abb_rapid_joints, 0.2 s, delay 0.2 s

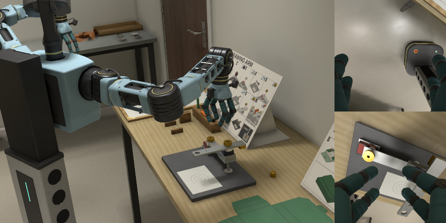R joints 82 101 -72 109 96 -103 107, 331 -493 173, -8 1 -100, -15 -99 0, 33, tips 18 -24 131, 19 24 131, -19 25 131, -19 -25 131. L joints -2 121 11 98 -58 93 -77, 406 426 290, 0 0 -100, 0 -100 0, 112, tips 19 66 131, 19 -66 131, -19 -66 131, -19 66 131. Torso joints 645. Base. Camera -816 -1293 830, 68 61 -40, 64 -76 -8
T_ROB_R: MoveAbsJ [81.7,101.1,-72.2,108.7,96.0,-102.7,107.0], vmax, fine, tool0;
T_ROB_R: g_MoveTo 32.5;
T_ROB_R: Set_thumb [18.2,-24.5,131.4];
T_ROB_R: Set_index [18.6,24.2,130.9];
T_ROB_R: Set_middle [-18.6,24.9,131.2];
T_ROB_R: Set_ring [-18.6,-24.7,130.9];
T_ROB_L: MoveAbsJ [-2.4,120.9,11.5,97.6,-58.2,93.5,-77.5], vmax, fine, tool0;
T_ROB_L: g_MoveTo 111.7;
T_ROB_L: Set_thumb [18.6,66.1,131.0];
T_ROB_L: Set_index [18.6,-66.1,131.0];
T_ROB_L: Set_middle [-18.6,-66.1,131.0];
T_ROB_L: Set_ring [-18.6,66.2,131.0];
Set_torso [645.2];
Set_base [0.0,0.0,0.0];

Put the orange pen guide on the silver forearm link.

T_ROB_R: MoveAbsJ [79.5,90.8,-69.9,109.8,92.0,-102.2,66.9], vmax, fine, tool0;
T_ROB_R: g_MoveTo 32.6;
T_ROB_R: Set_thumb [18.2,-24.4,131.4];
T_ROB_R: Set_index [18.6,24.5,131.6];
T_ROB_R: Set_middle [-18.6,25.0,131.2];
T_ROB_R: Set_ring [-18.6,-24.3,130.8];
Set_base [-0.1,-0.1,0.0];
